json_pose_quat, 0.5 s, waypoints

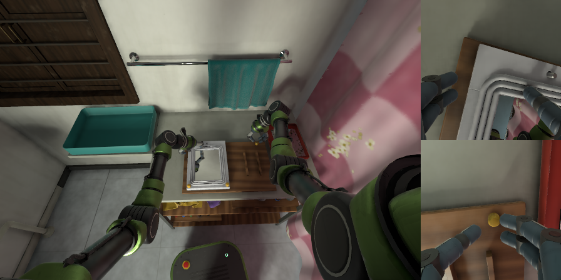R 633 -390 836, -1 -7 -100, -17 -98 7, 22, tips 0 -20 145, 12 19 147, -12 19 146. L 649 -25 831, 30 -17 -94, -2 -98 18, 80, tips 0 49 146, 12 -48 146, -12 -48 147. Base. Head -11 54. Camera 106 -16 1662, 57 -11 -81, -20 -98 0
{"right": {"position": [0.633, -0.390, 0.836], "rotation": [0.034, 0.996, -0.083, -0.002], "gripper": 0.022, "thumb": [0.000, -0.020, 0.145], "index": [0.012, 0.019, 0.147], "middle": [-0.012, 0.019, 0.146]}, "left": {"position": [0.649, -0.025, 0.831], "rotation": [0.088, 0.984, 0.006, 0.151], "gripper": 0.080, "thumb": [0.000, 0.049, 0.146], "index": [0.012, -0.048, 0.146], "middle": [-0.012, -0.048, 0.147]}, "base": [0.000, 0.000, 0.000], "head": [-0.200, 0.949]}

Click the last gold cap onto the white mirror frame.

{"right": {"gripper": 0.023, "thumb": [0.000, -0.021, 0.145]}, "left": {"position": [0.648, -0.024, 0.821], "rotation": [0.086, 0.985, 0.005, 0.152]}}
